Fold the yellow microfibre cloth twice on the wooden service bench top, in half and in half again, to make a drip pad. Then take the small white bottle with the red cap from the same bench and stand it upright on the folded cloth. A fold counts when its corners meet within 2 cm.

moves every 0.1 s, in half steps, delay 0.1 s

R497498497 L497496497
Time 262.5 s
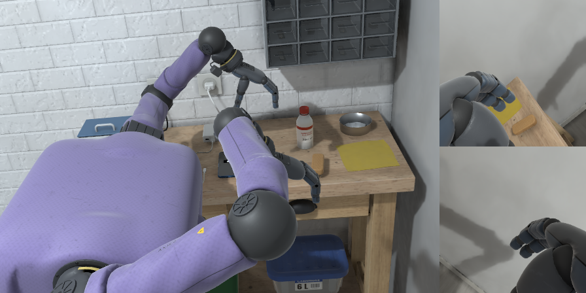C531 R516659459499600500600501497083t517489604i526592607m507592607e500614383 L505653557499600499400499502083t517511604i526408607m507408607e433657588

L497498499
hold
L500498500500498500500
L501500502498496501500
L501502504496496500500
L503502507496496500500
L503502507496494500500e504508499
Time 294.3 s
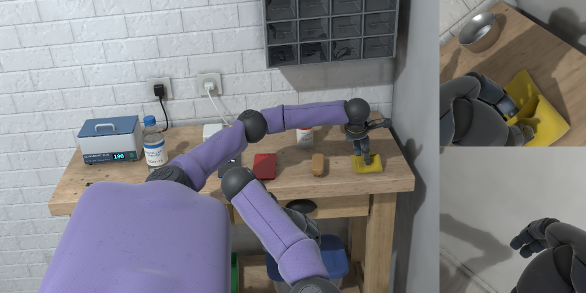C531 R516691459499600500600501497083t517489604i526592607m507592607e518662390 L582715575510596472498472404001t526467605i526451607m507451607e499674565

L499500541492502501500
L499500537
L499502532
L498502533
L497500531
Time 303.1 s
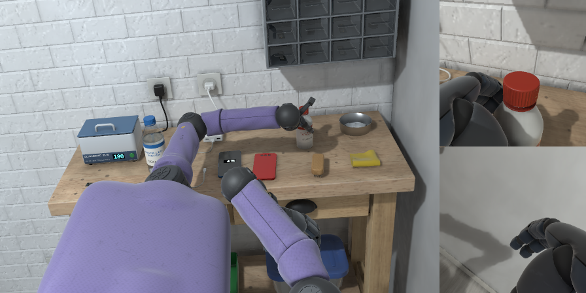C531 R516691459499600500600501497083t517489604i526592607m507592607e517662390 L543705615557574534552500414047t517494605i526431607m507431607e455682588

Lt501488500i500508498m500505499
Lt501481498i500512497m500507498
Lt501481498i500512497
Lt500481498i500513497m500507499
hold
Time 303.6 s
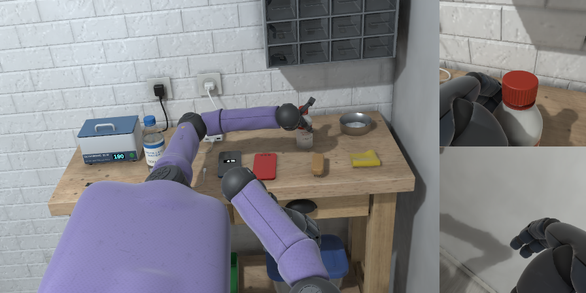C531 R516691459499600500600501497083t517489604i526592607m507592607e517662390 L543705615557574534552500414044t517492606i526433606m507432606e455682588

hold
Lm500507499
hold
hold
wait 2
L497486497
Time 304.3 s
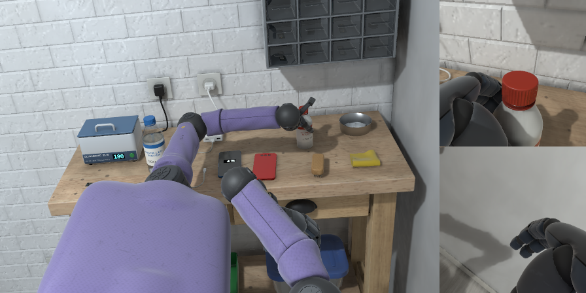C531 R516691459499600500600501497083t517489604i526592607m507592607e517662390 L543705615557574534552500414043t517492606i526433606m507433606e455682588

L497470497
L507460491500502500500
L524460478500508500500
L544468464501514502500
L559482452499516503500
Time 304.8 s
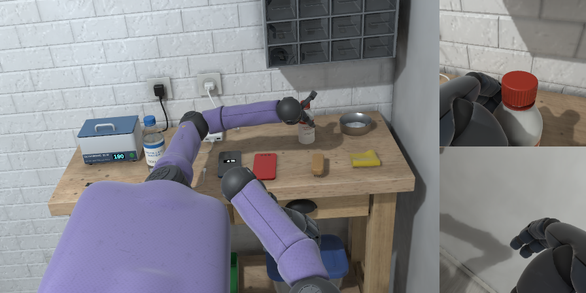C531 R516691459499600500600501497083t517489604i526592607m507592607e517662390 L545699613558575533549500413043t517492606i526433606m507433606e458681587

L568492444499520503500
L570494443500520500500
L572494442500522500500
L572494442499522503500e557478476
L571494445499520503500
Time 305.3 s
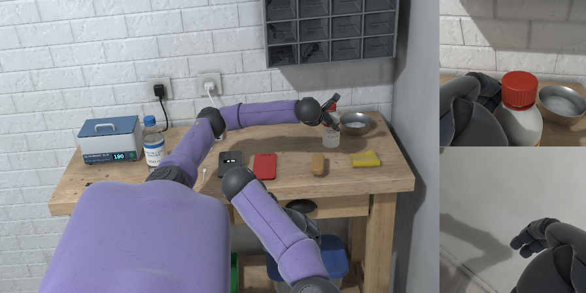C531 R516691459499600500600501497083t517489604i526592607m507592607e517662390 L564697599562576522533500406043t517492606i526433606m507433606e472677583

L569492446500520500500
L559496452501516502500
L544494464501512502500t499481497
L526492477500508500500
L506494489
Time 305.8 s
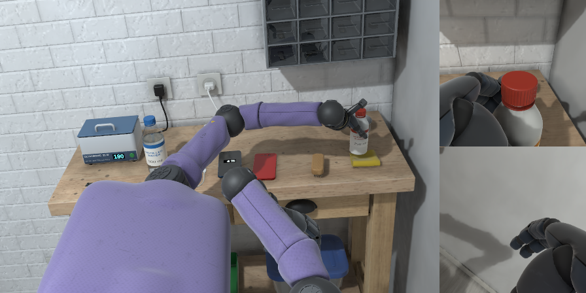C531 R517691459499600500600501497083t517489604i526592607m507592607e517662390 L582697586562577511517500402043t517492606i526433606m507433606e485673576

hold
hold
hold
L497508499499500498500
L498518501500500496500
